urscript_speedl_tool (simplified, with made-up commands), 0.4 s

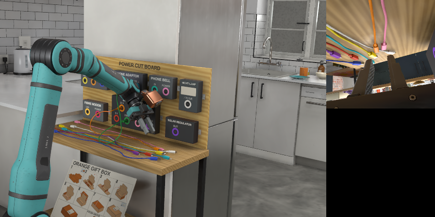R -44 471 1797, 47 71 -53, 75 -1 66, 24. Camera 545, 1 20 98, 100 -4 0

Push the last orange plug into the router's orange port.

speedl(in_tool([0.000, -0.002, 0.009, 0.01, -0.01, 0.01]), a=5)
rq_move(199)
